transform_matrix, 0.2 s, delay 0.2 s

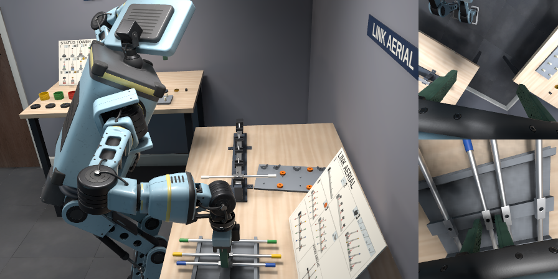R 256 -626 802, 0 0 -100, 37 93 0, 25. L 289 356 1136, 0 0 -100, 0 100 0, 110. Base. Camera 37 -1468 1628, 21 86 -46, 96 -27 -7
right matrix: -0.931 0.366 0.002 0.256 0.366 0.931 0.004 -0.626 -0.001 0.004 -1.000 0.802; gripper: 0.025
left matrix: -1.000 0.000 0.000 0.289 0.000 1.000 0.000 0.356 0.000 0.000 -1.000 1.136; gripper: 0.110
base: 0.000 0.000 0.000

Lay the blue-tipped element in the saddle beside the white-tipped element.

right matrix: -0.930 0.367 0.003 0.256 0.367 0.930 0.003 -0.626 -0.002 0.004 -1.000 0.794
left matrix: -1.000 0.000 0.000 0.290 0.000 1.000 0.001 0.356 0.000 0.001 -1.000 1.136
